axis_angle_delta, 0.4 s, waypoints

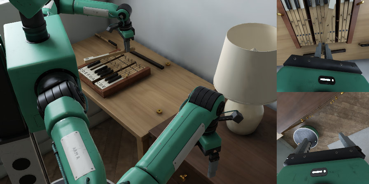R 416 -479 1058, 0 0 -100, 0 -100 0, 110. L 485 471 897, 1 0 -100, -6 100 0, 11. Base. Camera 61 -1060 1824, 23 76 -61, 94 -33 -5

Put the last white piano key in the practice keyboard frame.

right position: 0.0 0.0 0.0
left position: -0.4 -4.8 -3.0; rotation: -0.01 0.02 1.00 16.3; gripper: 0.0
